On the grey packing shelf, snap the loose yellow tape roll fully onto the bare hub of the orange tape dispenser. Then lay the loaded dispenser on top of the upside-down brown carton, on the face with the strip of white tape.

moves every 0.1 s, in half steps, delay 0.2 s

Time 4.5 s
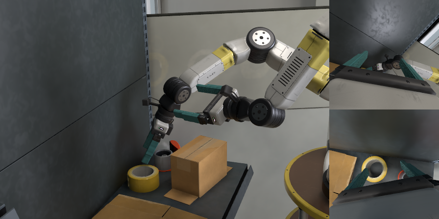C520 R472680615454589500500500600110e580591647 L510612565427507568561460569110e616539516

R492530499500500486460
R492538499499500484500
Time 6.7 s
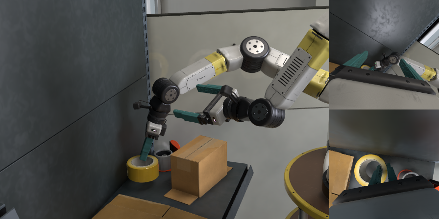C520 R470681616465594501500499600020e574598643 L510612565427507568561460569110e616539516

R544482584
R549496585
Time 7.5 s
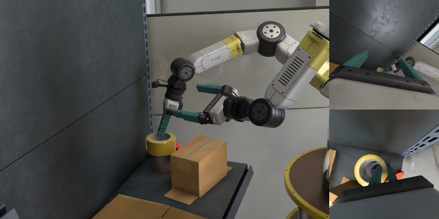C520 R486674647466594500499500600020e593589663 L510612565427507568561460569110e616539515

hold
R502496500
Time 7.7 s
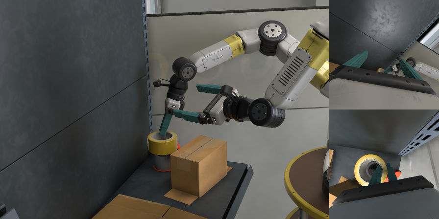C520 R487674648465594500499500600020e595588664 L510612565427507568561460569110e616539515

R502498500498500500500
R502510498496500501500
R502522498
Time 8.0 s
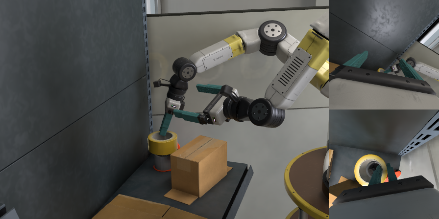C520 R487674649465594500499500600020e595588664 L510612565427507568561460569110e616539516

R504528497
R504528499498500500500
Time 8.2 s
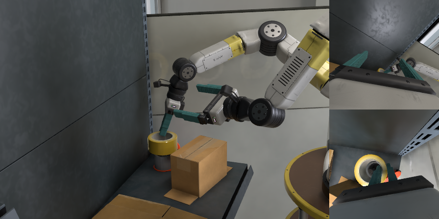C520 R487675648465594499499501600020e595589665 L510612565427507568561460569110e616539516

R502530502
R502532502
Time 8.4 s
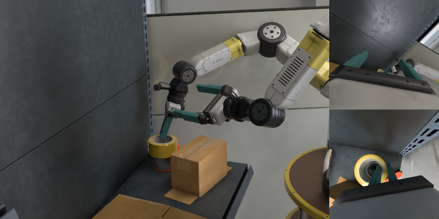C520 R488679648465594499499501600020e594590665 L510611565427507568561460569110e616539516

R502532502
R502530502498500500515 L503500504
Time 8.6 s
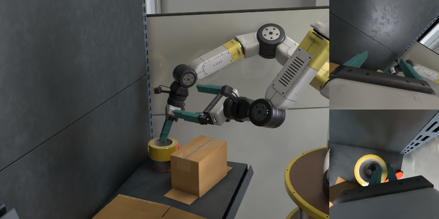C520 R487682648465594499499501600020e594592666 L510611564427507568561460569110e616539515

R503520504500500500507
hold
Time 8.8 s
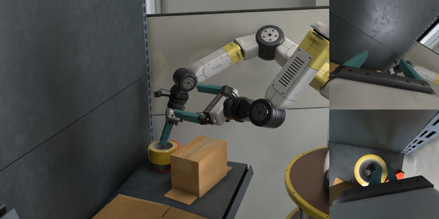C520 R487685648465594499499501600020e593593666 L510611564427507568561460569110e616539515

hold
L502498502
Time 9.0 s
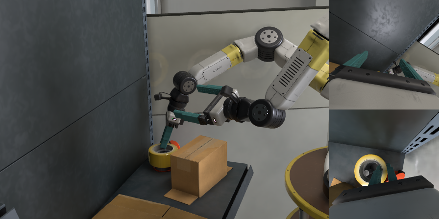C520 R487688648465594499499501600023e592594666 L510612564427507568561460569110e616539515

hold
R502500500498500500540
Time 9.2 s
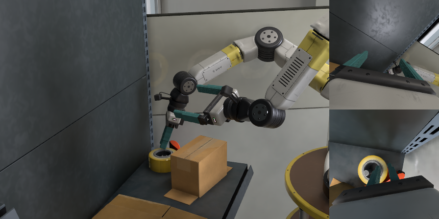C520 R487688648465594499499501600027e592594666 L510612564427507568561460569110e616539515

R500492490498500500540
R499488480500500500540
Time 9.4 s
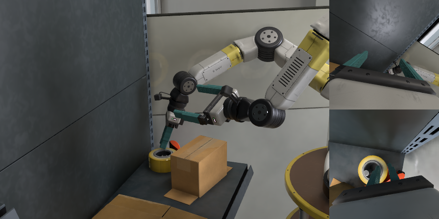C520 R487688648465594499499501600027e592594666 L510612564427507568561460569110e616539516

R496488464502500500540
R496492452502500500540
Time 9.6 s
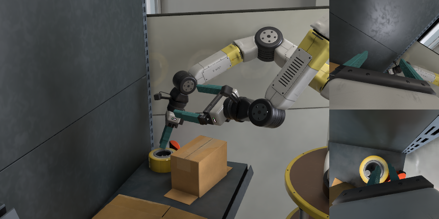C520 R487687646465594498499502600028e592594666 L510612565427507568561460569110e616539516

R497500458502500500524
R497508472 L504498499
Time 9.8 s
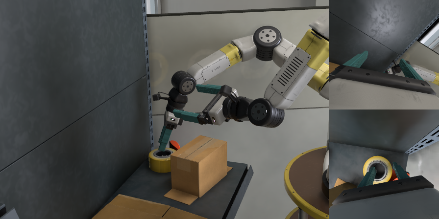C520 R486686642465594499499501600071e591593664 L509612565427507568561460569110e616539516

R499514484
R501516496
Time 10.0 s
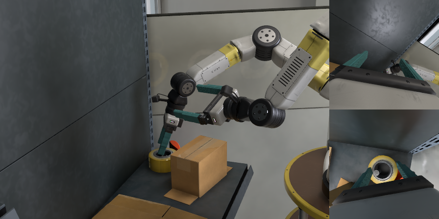C520 R485687638466594499499500600085e589592661 L510612565427507568561460569110e616539516

R502518500
R502516500
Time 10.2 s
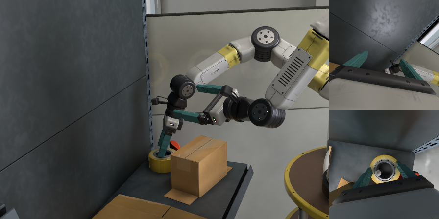C520 R485688637466594500499500600085e588593660 L510612565427507568561460569110e616539516

R502516500
R504514499
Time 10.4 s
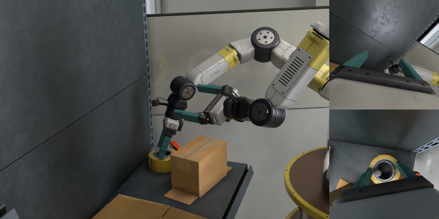C520 R485689637465594500499500600085e588593660 L510612565427507568561460569110e616539516

R504498499
R505482505
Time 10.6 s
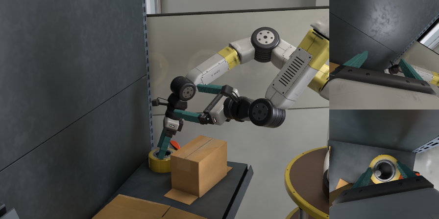C520 R485689637465594500499500600085e588593660 L510612565427507568561460569110e616539515

R506476523
R509480541500500502460
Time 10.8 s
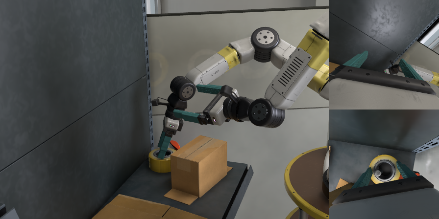C520 R485689637466594500499500600085e588593660 L509612565427507568561460569110e616539515

R510490545500500500460
R508494535500500500460
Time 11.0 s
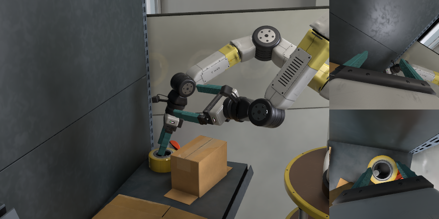C520 R486686640465594500499500600085e589592661 L510612565427507568561460569110e616539515

R505498519
R503498506
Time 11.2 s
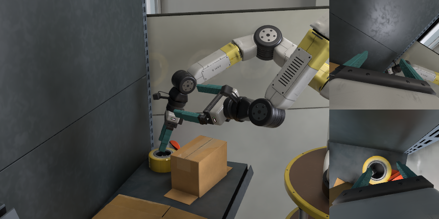C520 R487685645465594500499500600085e591592663 L510612565427507568561460569110e616539515

R502498500500500500475
R502498500
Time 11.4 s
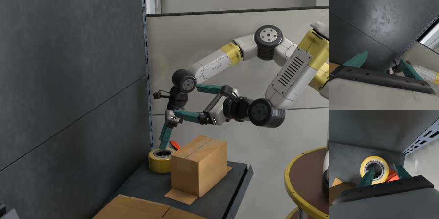C520 R487685647465594500499500600055e592592664 L510612565427507568561460569110e616539515

hold
hold
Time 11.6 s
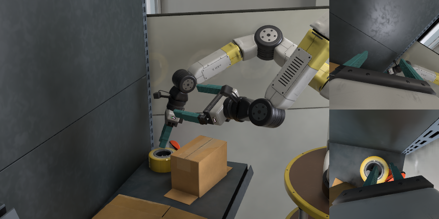C520 R487685647465594499499500600041e592592665 L510612565427507568561460569110e616539515

R502510498
R501524496
R501528496
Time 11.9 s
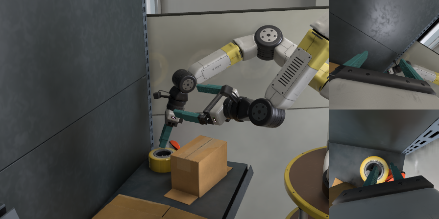C520 R487686647465594500499500600041e592593665 L510612565427507568561460569110e616539516

R502526498
R502524500
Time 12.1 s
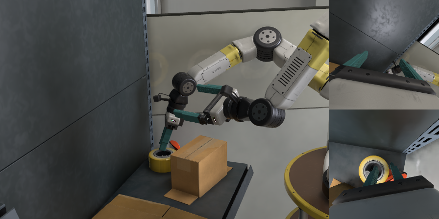C520 R487689646465594499499500600041e591594665 L510612565427507568561460569110e616539516

R502522500
R502512500
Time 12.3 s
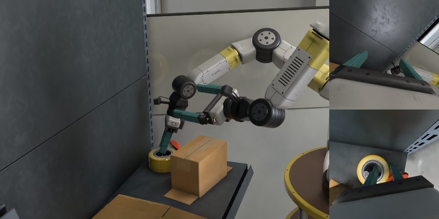C520 R487692646465594500499500600041e591595665 L510612565427507568561460569110e616539516

hold
R502498500
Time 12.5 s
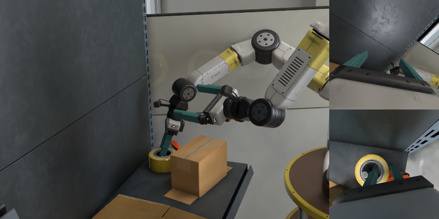C520 R487695646465594499499500600041e590596665 L510612565427507568561460569110e616539515

R502498500500500500460
hold
hold
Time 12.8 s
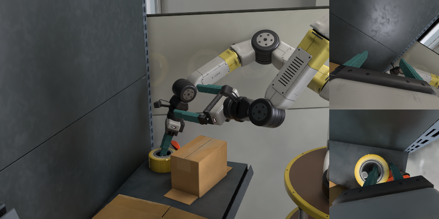C520 R487695646465594500499500600041e590597665 L510612565427507568561460569110e616539515

hold
hold
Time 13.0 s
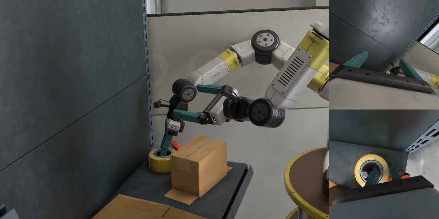C520 R487695646465594499499500600031e590597665 L510612565427507568561460569110e616539515

hold
hold
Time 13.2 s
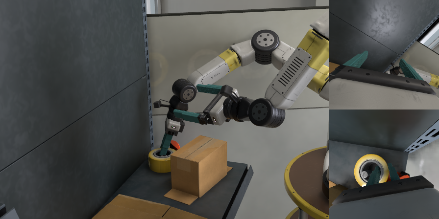C520 R487695646466594500499500600029e590597665 L510612565427507568561460569110e616539515

hold
hold
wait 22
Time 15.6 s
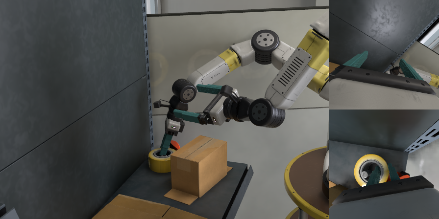C520 R487695646466594500499500600029e590597665 L510612565427507568561460569110e616539515

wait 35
R504474497
R507446493
R512420488
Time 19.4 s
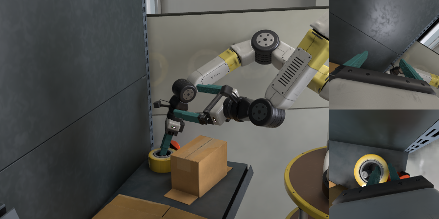C520 R487694646466594500499500600029e590597665 L510612565427507568561460569110e616539515

R515408483
R517402481
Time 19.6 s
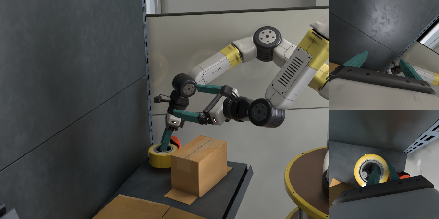C520 R488687645465594500499500600029e591593664 L510612565427507568561460569110e616539515

R521402480
R526406473500504500500
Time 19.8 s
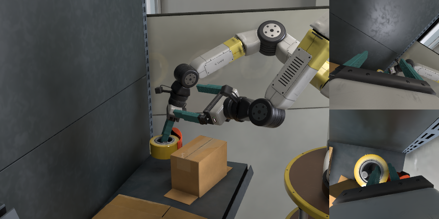C520 R489677643465594500499500600029e594588663 L510612565427507568561460569110e616539516

R535416464500506500500
R548436449500510500500
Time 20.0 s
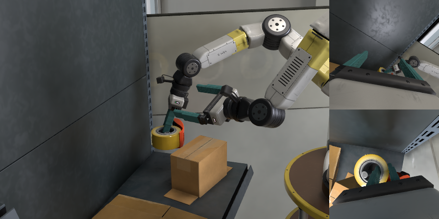C520 R491666641465594500499500600029e598582662 L510612565427507568561460569110e616539515

R559460438498516500500
R565480430498520500500e529452467
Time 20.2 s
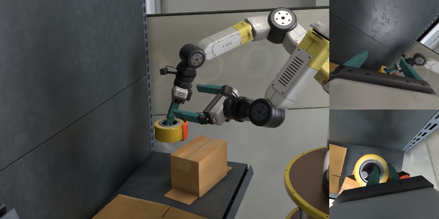C520 R496658637465594501502499600029e601576659 L510612565427507568561460569110e616539516

R567496430500520498500
R567502430500520498500
